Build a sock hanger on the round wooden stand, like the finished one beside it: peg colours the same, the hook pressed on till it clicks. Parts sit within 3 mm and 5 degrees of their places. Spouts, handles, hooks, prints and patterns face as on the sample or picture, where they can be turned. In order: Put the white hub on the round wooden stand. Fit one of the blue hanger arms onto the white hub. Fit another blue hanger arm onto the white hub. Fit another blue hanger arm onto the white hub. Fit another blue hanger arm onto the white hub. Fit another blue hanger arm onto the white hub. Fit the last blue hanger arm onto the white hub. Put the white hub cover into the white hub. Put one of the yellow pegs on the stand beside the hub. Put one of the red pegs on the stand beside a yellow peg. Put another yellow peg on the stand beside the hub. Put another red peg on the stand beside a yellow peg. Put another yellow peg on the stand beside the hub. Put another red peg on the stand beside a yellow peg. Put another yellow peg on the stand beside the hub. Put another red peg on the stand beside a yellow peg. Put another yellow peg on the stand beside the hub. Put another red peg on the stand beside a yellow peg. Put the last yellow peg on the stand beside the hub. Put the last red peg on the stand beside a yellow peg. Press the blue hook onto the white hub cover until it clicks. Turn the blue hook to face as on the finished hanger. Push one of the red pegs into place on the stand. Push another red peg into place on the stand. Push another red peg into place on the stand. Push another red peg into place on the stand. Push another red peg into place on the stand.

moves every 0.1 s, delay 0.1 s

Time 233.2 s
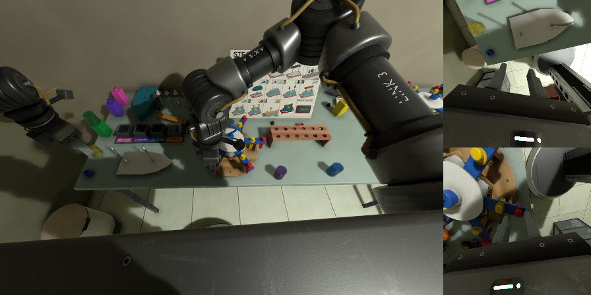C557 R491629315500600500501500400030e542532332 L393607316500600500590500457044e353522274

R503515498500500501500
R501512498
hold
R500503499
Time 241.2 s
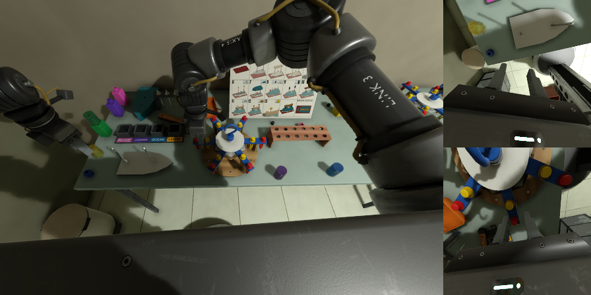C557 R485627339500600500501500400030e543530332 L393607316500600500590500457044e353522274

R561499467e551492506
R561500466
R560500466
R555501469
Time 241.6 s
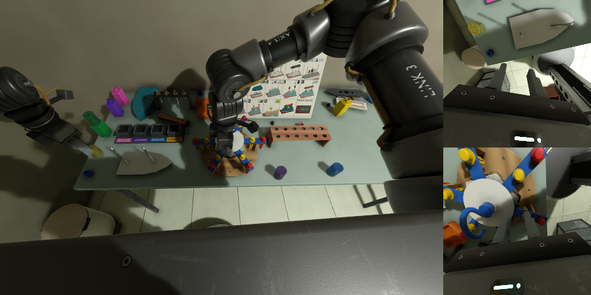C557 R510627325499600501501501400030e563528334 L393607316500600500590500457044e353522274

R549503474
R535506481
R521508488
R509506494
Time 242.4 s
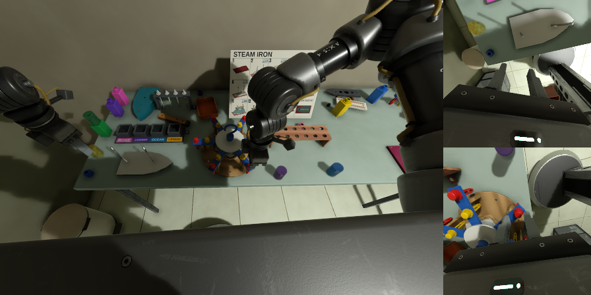C557 R525629316500600500501500400030e575530334 L393607316500600500590500457044e353522274

R500507499
R499513498500500499500e493508503
R499515498e492510503
R499512499e496508503
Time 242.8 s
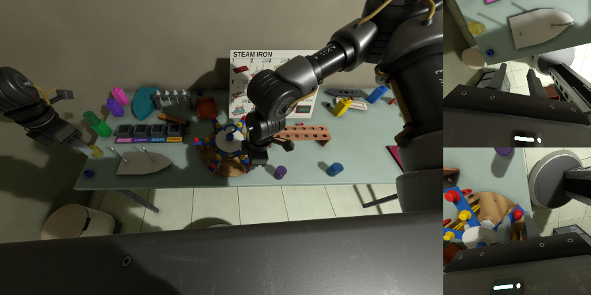C557 R525633316500600500501500400030e573533335 L393607316500600500590500457044e353522274

R500507499e498506501
R501503499
hold
hold
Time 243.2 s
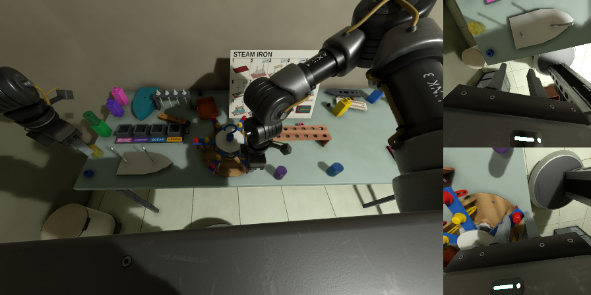C557 R525635315501600500501500400030e573534335 L393607316500600500590500457044e353522274

hold
R500500500500500500479
hold
hold
hold
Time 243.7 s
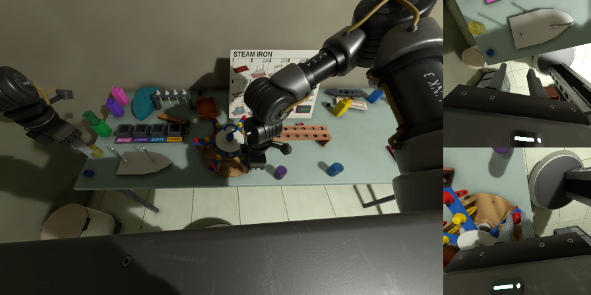C557 R525635315501600500501500400015e573534335 L393607316500600500590500457044e353522274

hold
hold
R501500501
R502500502
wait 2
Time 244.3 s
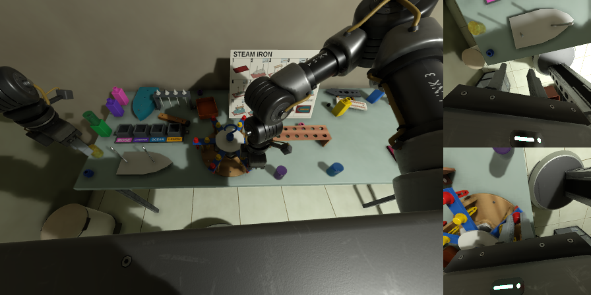C557 R525635316501600500501500400015e573534335 L393607316500600500590500457044e353522274

hold
R500500500500500500515
hold
hold
hold
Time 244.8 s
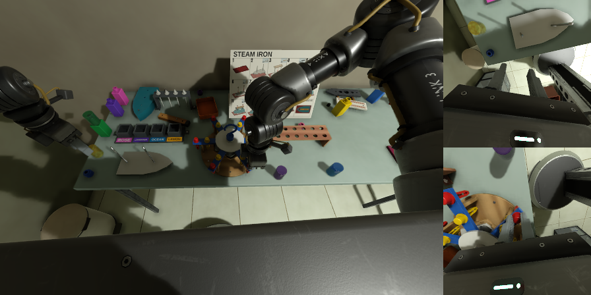C557 R525635316501600500501500400029e573534335 L393607316500600500590500457044e353522274

hold
hold
R501491501
R502483503
R507479513
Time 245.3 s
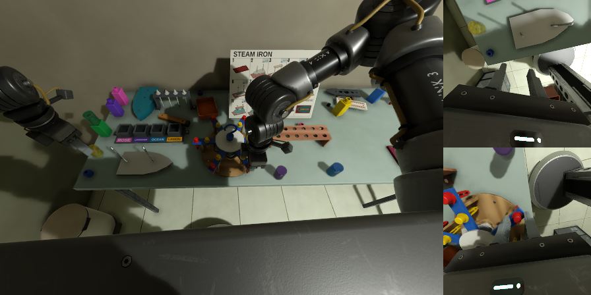C557 R526631317501600500501500400030e575531334 L393607316500600500590500457044e353522274

R513482524
R522488541
R528494552e537494491
R530500554e532498492
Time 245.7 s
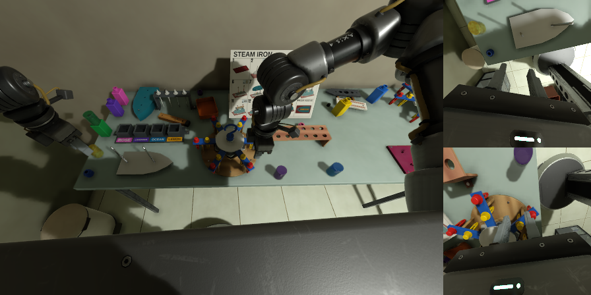C557 R533627330500600500501500400030e586527331 L393607316500600500590500457044e353522274

R527502549500500501500
R520505535
R512507522
R505506510
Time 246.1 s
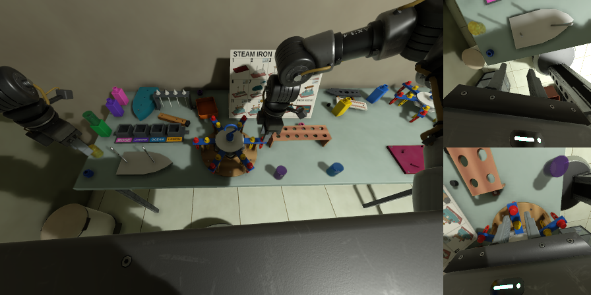C557 R541628344499600499502499400030e593529330 L393607316500600500590500457044e353522274

hold
hold
hold
hold
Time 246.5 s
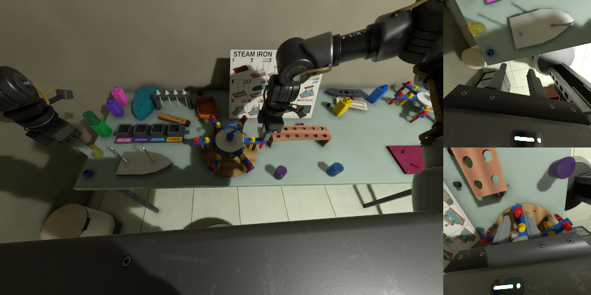C557 R542629345500600500502500400030e593530330 L393607316500600500590500457044e353522274

R500500500
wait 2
R500507499
R500513498
R500515498
R500512499
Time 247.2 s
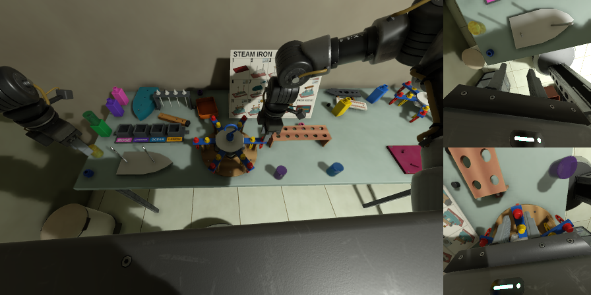C557 R542632345500600500501500400030e592532331 L393607316500600500590500457044e353522274

R500508499500499499500
hold
hold
hold
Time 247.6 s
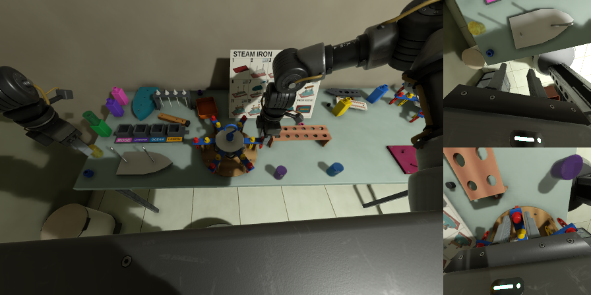C557 R542635345501600500502500400030e592534331 L393607316500600500590500457044e353522274

hold
R501500500500500500479
hold
R500499500
hold
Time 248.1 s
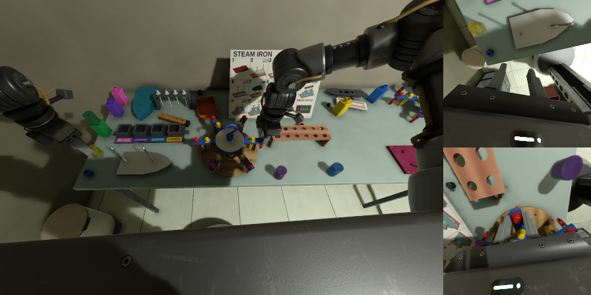C557 R542635345501600500502500400015e592534331 L393607316500600500590500457044e353522274

hold
R500500500
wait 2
R500500501
R499500502
hold
